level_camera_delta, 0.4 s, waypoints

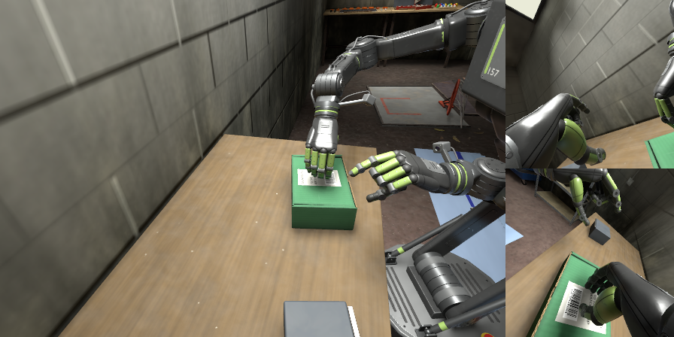R 171 447 630, 0 100 -1, -28 -1 -96, 28, tips 15 25 124, 21 69 125, 4 68 125, -12 69 121, -27 71 109. L 202 361 450, -85 53 6, 53 84 10, 49, tips 15 -3 124, 15 -90 126, 7 -44 74, -10 -40 66, -21 -39 60. Base. Camera 1356, -4 56 83, 100 6 0

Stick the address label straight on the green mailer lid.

R525520498500500500501t500500500i500500500r500500500l500500500 L501500500500500500499t500500500i500500500m500500499l500500500 B500500500
